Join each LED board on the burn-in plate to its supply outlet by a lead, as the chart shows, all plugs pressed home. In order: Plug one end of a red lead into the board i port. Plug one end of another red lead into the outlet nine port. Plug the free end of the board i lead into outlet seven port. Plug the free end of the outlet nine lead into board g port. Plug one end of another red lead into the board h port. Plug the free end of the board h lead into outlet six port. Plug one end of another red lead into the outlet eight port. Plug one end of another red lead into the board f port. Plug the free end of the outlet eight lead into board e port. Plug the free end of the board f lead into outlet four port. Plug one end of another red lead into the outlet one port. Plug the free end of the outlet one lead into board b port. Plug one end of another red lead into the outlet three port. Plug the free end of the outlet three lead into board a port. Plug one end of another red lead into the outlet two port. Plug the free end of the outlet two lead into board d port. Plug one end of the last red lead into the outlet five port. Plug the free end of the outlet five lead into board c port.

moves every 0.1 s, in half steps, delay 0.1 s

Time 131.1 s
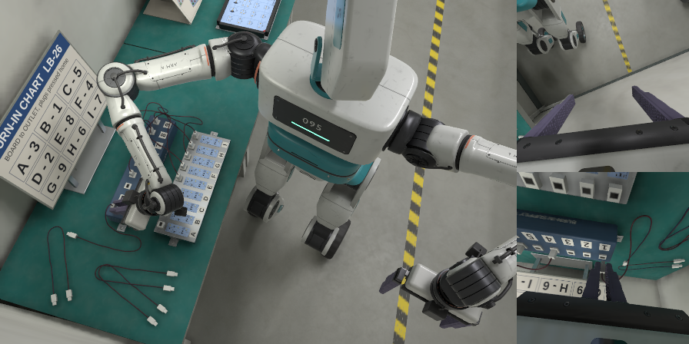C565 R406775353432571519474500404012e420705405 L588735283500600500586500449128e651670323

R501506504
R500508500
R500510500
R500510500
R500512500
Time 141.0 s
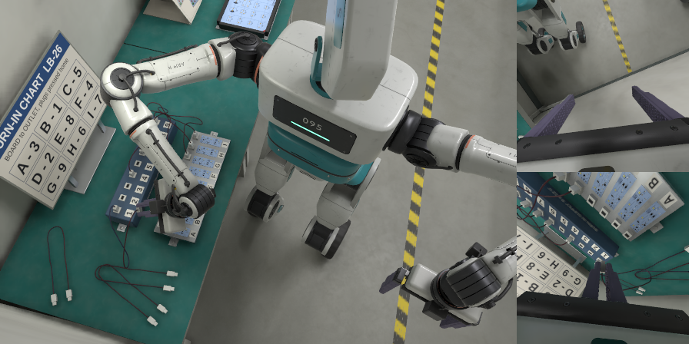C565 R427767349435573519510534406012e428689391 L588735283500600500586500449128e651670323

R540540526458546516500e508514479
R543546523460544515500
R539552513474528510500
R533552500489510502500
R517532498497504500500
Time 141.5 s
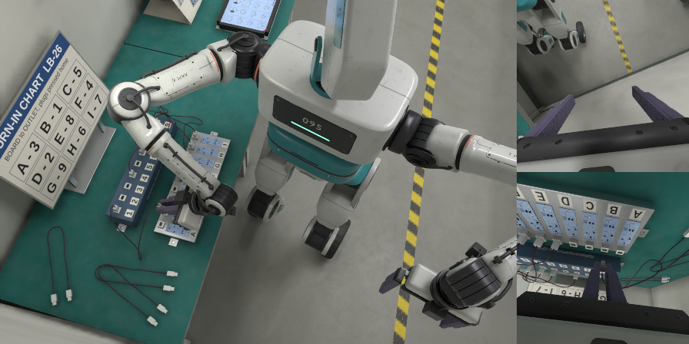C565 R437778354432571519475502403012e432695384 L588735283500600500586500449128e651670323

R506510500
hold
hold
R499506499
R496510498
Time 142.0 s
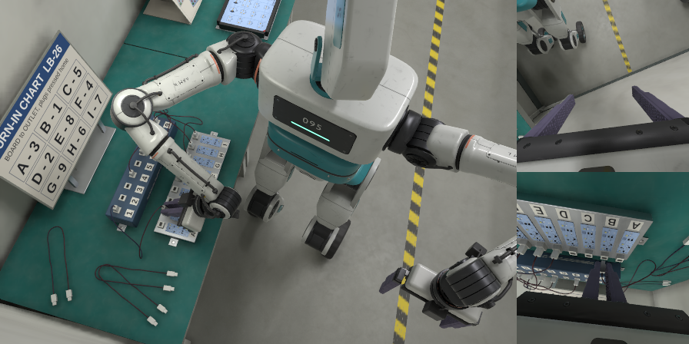C565 R439782354432571520473501404012e433698382 L588735283500600500586500449128e651670323

R497512500
R500514500
R500514500
R500516500
R500518500
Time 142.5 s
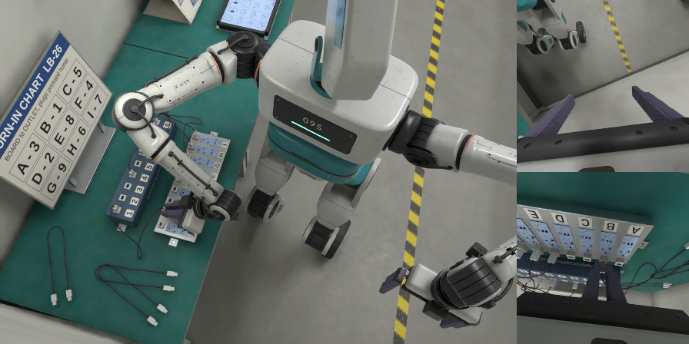C565 R439785354432570520473501404012e433700381 L588735283500600500586500449128e651670323

R500520500
R499522501
R499520501
hold
hold
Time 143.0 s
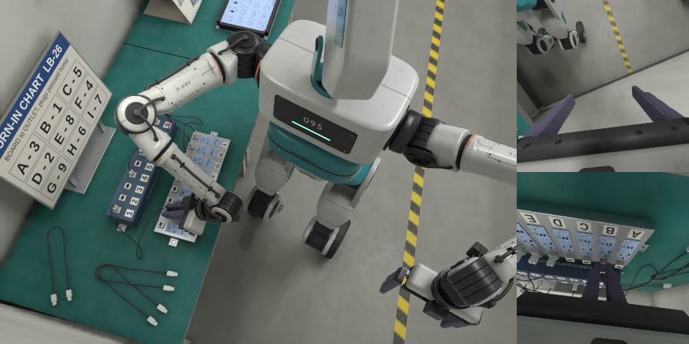C565 R439786354431569520473500404012e434702380 L588735283500600500586500449128e651670323

R500508500
R501500499497498494513
R501498499e497488506
R501498499500500497500
hold
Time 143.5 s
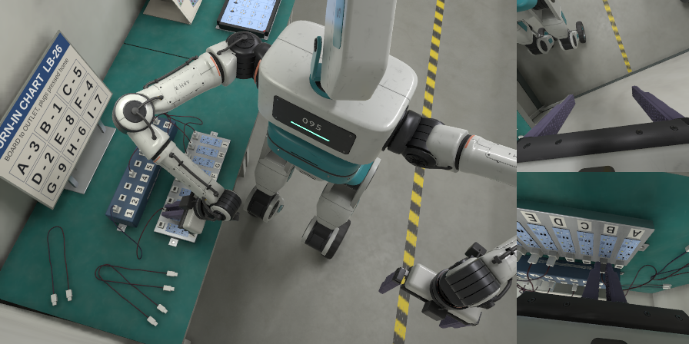C565 R439786354432571519473500404012e433701381 L587735283500600500586500449128e651670323

hold
hold
R501496499
R517478495
R532454490499500499500
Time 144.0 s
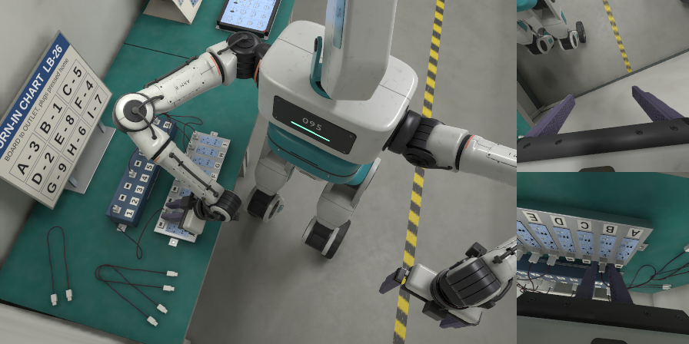C565 R439785354432571520473501404025e433700381 L587735283500600500586500449128e651670323

R529422490496500490500e496446514
R516404491493500477500e483414547
R497416473487502458500e460428587
R480442451480504442500e448472609
R467476430478504437500e451514595
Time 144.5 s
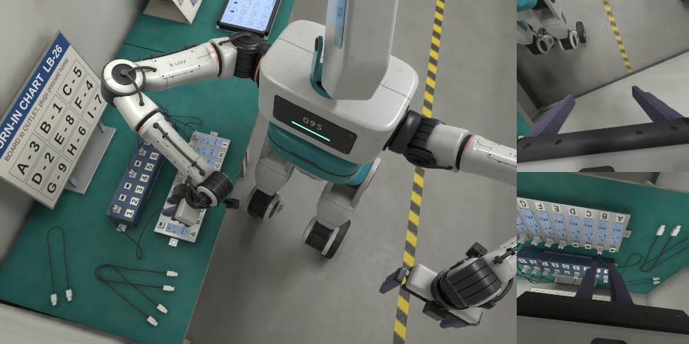C565 R444764348452587513473499404025e430686390 L588735283500600500586500449128e651670323

R460504420478502437500e463546566
R458520417478502437500
R460528420478502437500
R466540426479502438500
R474552435480502440500
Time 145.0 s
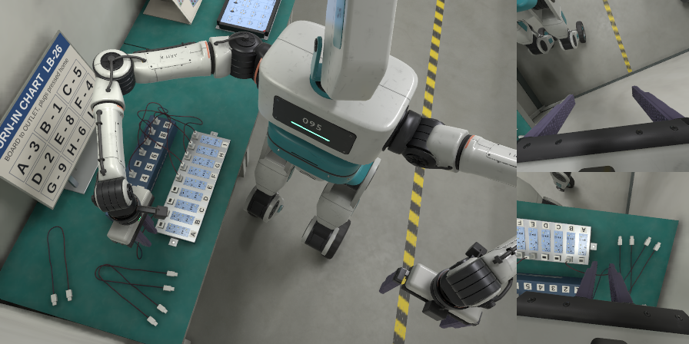C565 R434766329506600496469498405025e421696406 L588735283500600500586500449128e651670323

R486568448480502442500
R498580464482504444500
R505580479487502455500
R510572491493500477500
R510548496496500493500
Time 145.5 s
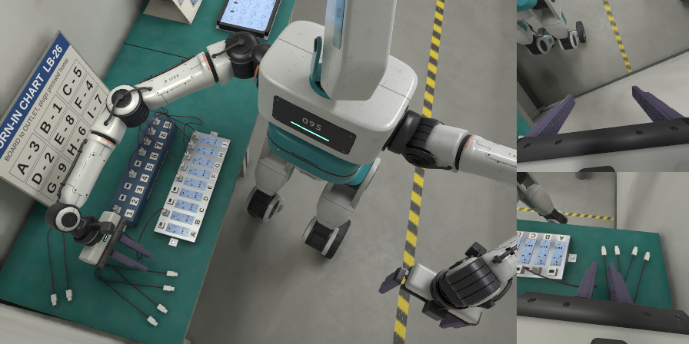C565 R431785316557580480467500406025e424716397 L587735283500600500586500449128e651670323

R506522500
R501506501500502500500
hold
hold
R512500495
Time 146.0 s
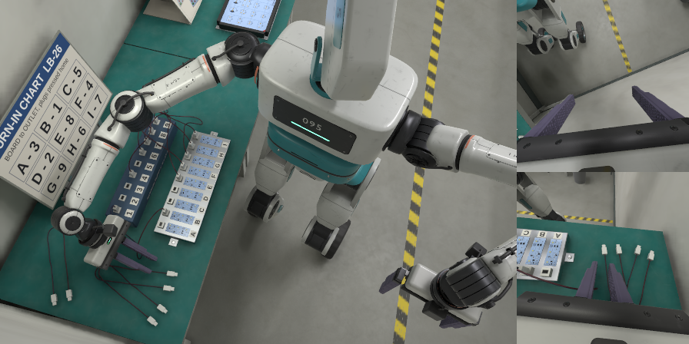C565 R432789316558579479466500406025e426721396 L588735283500600500586500449128e651670323

R526502490e499494499
R539502486
R546502483
R542508484
R535516488
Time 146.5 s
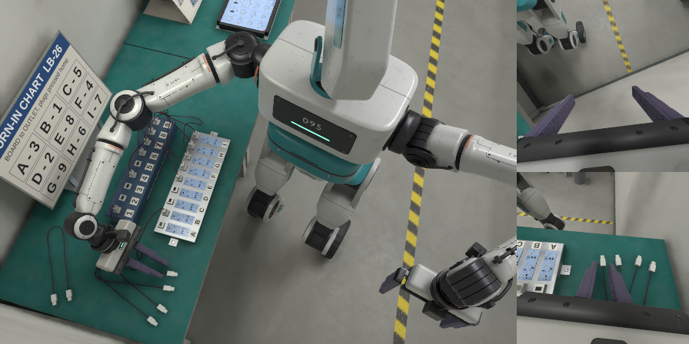C565 R441790312558579479466500406025e425720396 L588735283500600500586500449128e651670323

R523518493
R509516498
R500514500
R499512499
hold
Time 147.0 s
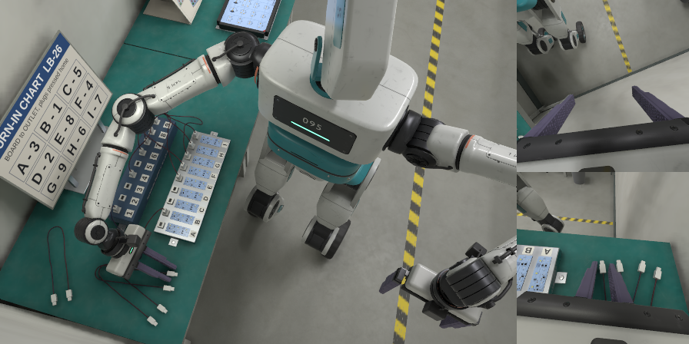C565 R445794311558579479466500406025e426722395 L588735283500600500586500449128e651670323

R500502500
R500502500500500500475
hold
hold
hold
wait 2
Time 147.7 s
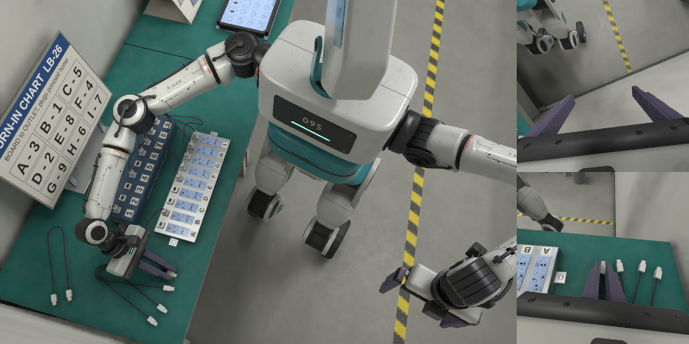C565 R445795311558579479466500406012e427723395 L588735283500600500586500449128e651670323

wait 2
R500474500501500501500
R500444500503498506500
R495414510506498522500e481434520
R487404525511500539500e477410526
R472412550516500550500e481406536 Le500496500
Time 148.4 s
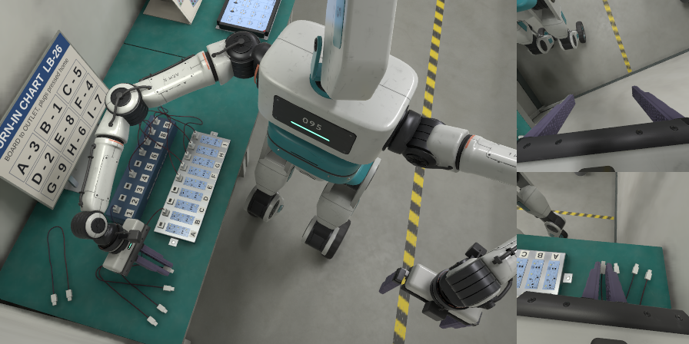C565 R444781312548586482467499406012e424715397 L587735283500600500586500449128e651670323

R459428574518498556500e487416542
R450448591520498558500e491432546
R444464599521498559500e493450544
R444472602521498559500e497458538
R444474602521498559500e500462533
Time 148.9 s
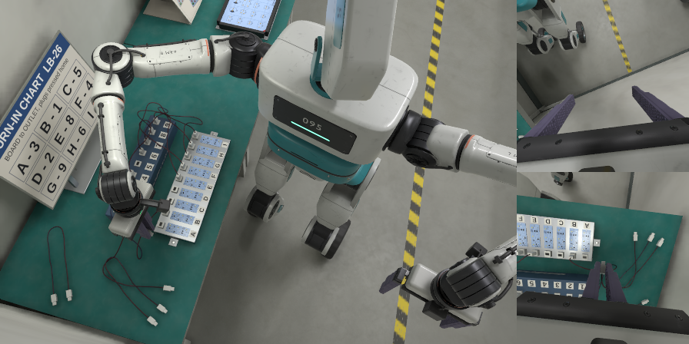C565 R431765335496600497469496405012e420694410 L588735283500600500586500449128e651670323

R442474603523498558500
R442476603524500559500
R442486603524500559500
R445502598525500558500
R458540576523500552500e500518470
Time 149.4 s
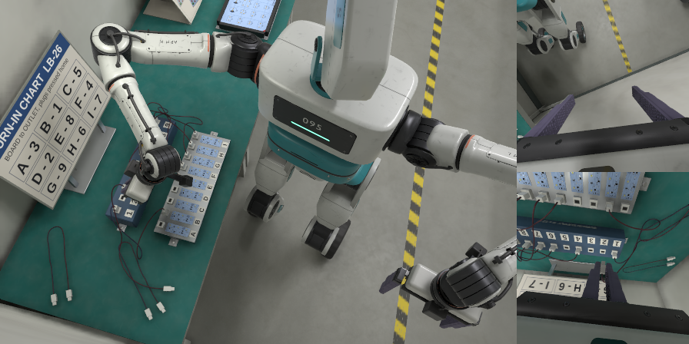C565 R416759363443581514473497404012e420688418 L588735283500600500586500449128e651670323

R473574548518500543500e505534439
R488578522510500526500e504540445
R497560508e503532470
R500534503
hold
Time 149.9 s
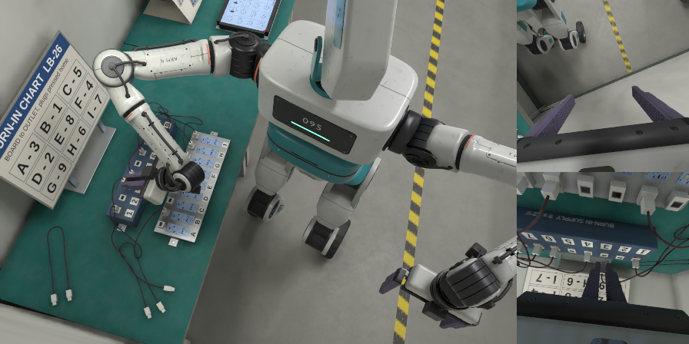C565 R410774372424561522473500404012e420696408 L588735283500600500586500449128e651670323

hold
hold
hold
hold
R501500499
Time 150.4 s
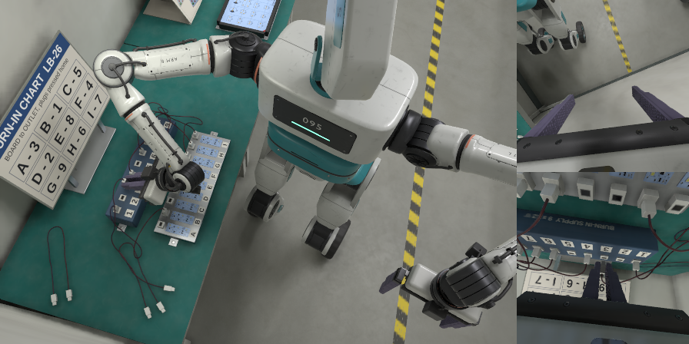C565 R410776372424562521473500404012e420697408 L588735283500600500586500449128e651670323

hold
hold
hold
R500504500
R500508500
R500512500
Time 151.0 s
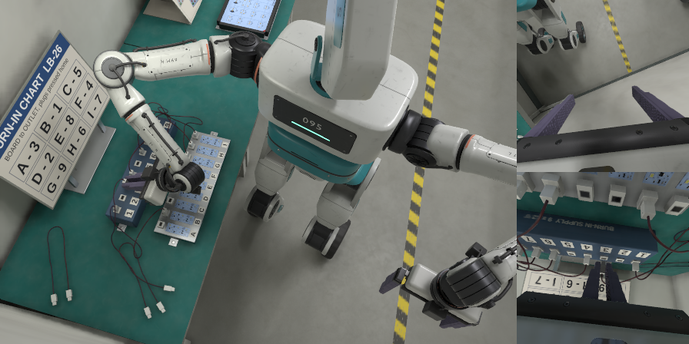C565 R411776372424562521473500404012e420697408 L588735283500600500586500449128e651670323

R500514500
R500514500
R500514500
R500518500
R500524500
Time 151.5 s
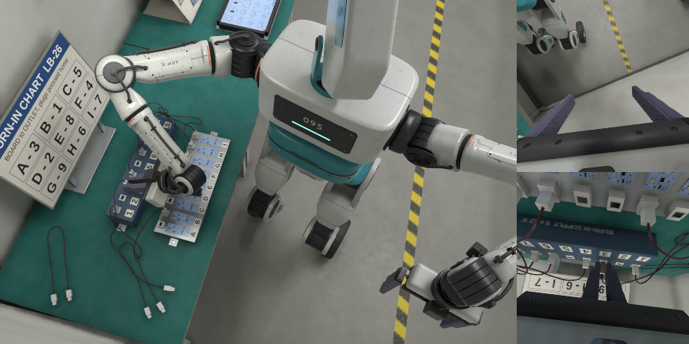C565 R411778372423561522473500404012e420699406 L588735283500600500586500449128e651670323

R499526501
R499522501
hold
hold
R500510500
R500502500500500494510
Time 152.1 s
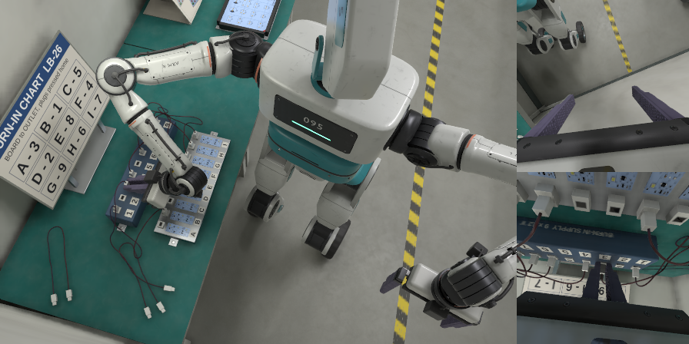C565 R411780372423560522472499404012e421700405 L588735283500600500586500449128e651670323

R500500500500500494507
hold
hold
R503500500500500500500
hold
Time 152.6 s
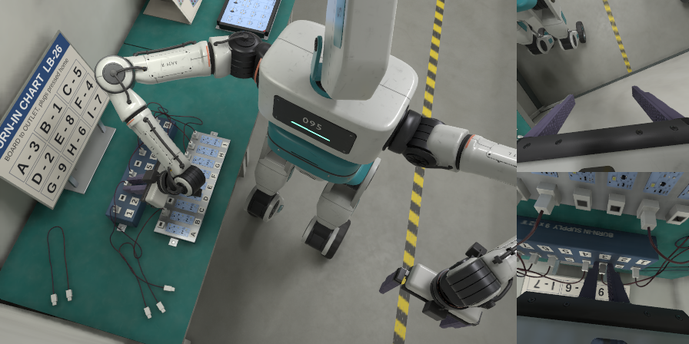C565 R411780372424562522473500404019e420699406 L588735283500600500586500449128e651670323

R500500500
R500496500
R500494500
R500496500
hold
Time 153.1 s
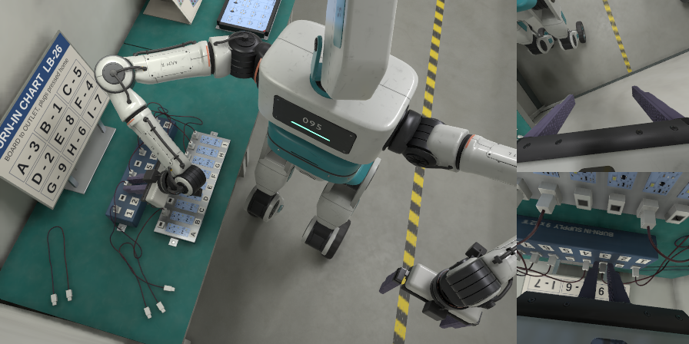C565 R411779372424562522473500404019e420699406 L588735283500600500586500449128e651670323

R500500500500500500481
hold
hold
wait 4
R500504500
R500508500
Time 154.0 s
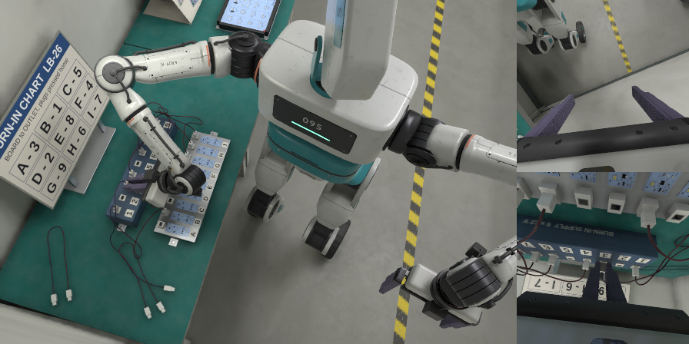C565 R411779372424562522473500404012e420699406 L588735283500600500586500449128e651670323

R500512500
R500516500
hold
R499514501
hold
hold
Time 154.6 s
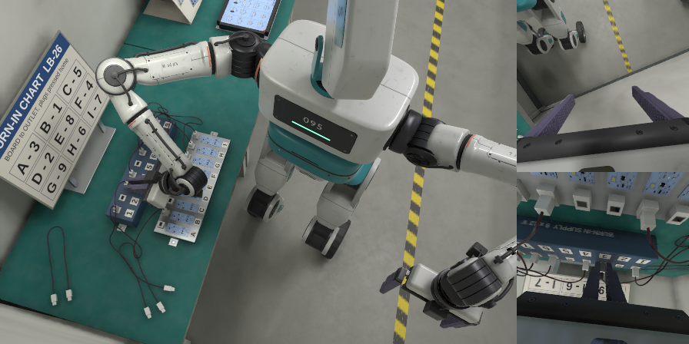C565 R411779372423560522472500404012e421700405 L588735283500600500586500449128e651670323

R500506500
R500498500499500496513e498486507
R501496499e500486503
Re498496504
hold
hold
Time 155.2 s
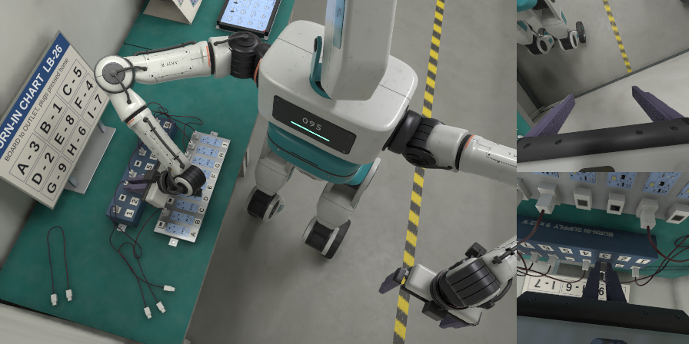C565 R411779372424562522473500404012e420699406 L587735283500600500586500449128e651670323

hold
R503498500
R519480497
R534456490
R533422489497500494500
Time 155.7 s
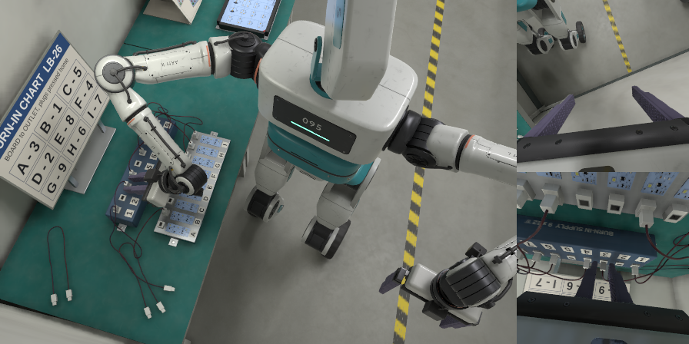C565 R413777371424562522473500404025e421698405 L587735283500600500586500449128e651670323

R523396493492500485500e498440545
R510386491483502472500e494430586
R507394478474502459500e497442605
R512428441470504449500e501468569
R518464403470504446500e500492518
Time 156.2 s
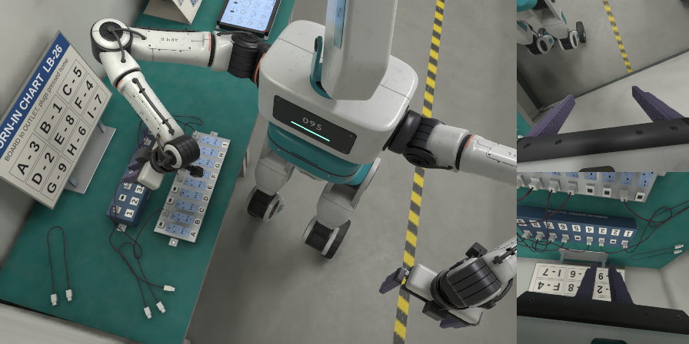C565 R419750367439578512472493404025e420684421 L588735283500600500586500449128e651670323

R519500383470504446500e498510489
R520524379470506446500e494528476
R519534381470506443500
R519538381472506442500
R520544382475506442500
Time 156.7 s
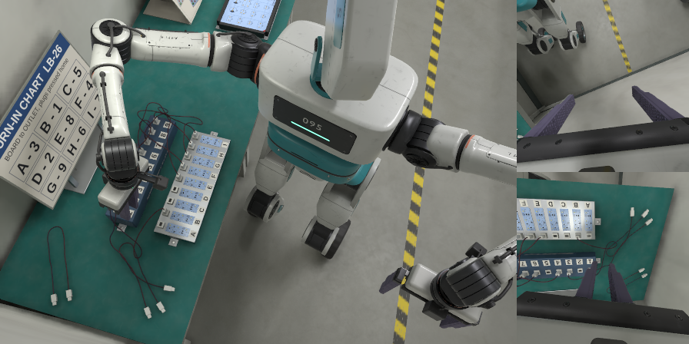C565 R425750337488599489461485409025e420687418 L588735283500600500586500449128e651670323

R521556389477506442500
R520580409477506442500
R519600434480504442500
R515614463483504445500
R512616484486504451500
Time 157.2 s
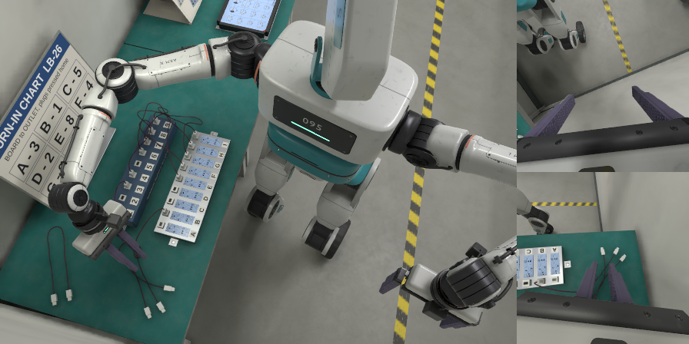C565 R430767310541586470450493414025e421705404 L588735283500600500586500449128e651670323

R509600495490502468500e521572476
R509576498
R507540499499502499500
R501514501
hold
